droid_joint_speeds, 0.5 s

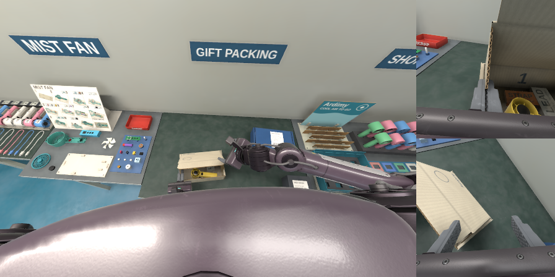R joints 10 66 -52 136 -22 -46 44, 372 -113 1073, 53 34 -78, 77 -57 28, 84. L joints -8 24 -76 78 72 -3 36, 348 115 904, 97 0 -26, 0 -100 0, 2. Torso joints 945. Base. Head -6 60. Camera 118 -8 1639, 49 -5 -87, -10 -99 0

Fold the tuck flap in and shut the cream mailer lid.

[0.52, -0.80, -0.18, -0.33, -1.30, -0.22, 0.41, 0.23, 0.00, 0.00, 0.00, -0.01, 0.01, 0.01, 0.00, 1.00, 0.002, 0.000, 0.000, 0.000, 0.00, 0.00]
